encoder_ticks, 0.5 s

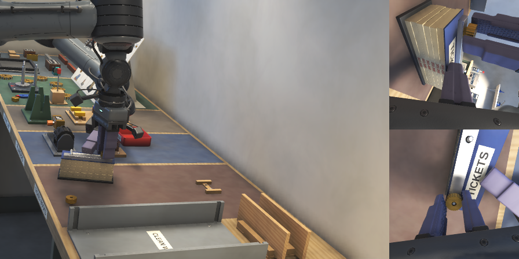R joints 104 32 -111 113 -74 6 163, 430 -140 79, 0 0 -100, -14 99 0, 27. L joints 78 20 -105 80 -32 55 -51, 401 -85 68, -59 -74 -33, -21 -26 94, 0. Torso joints 477. Base. Camera -3 -1486 577, 43 86 -28, 90 -40 15
3233,2407,790,3338,1212,2116,3898,27,2933,2279,856,2961,1682,2676,1473,0,477,0,0,2048

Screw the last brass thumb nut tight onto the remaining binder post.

3286,2407,757,3358,1236,2149,3851,34,2932,2278,853,2962,1681,2670,1473,0,477,0,0,2048
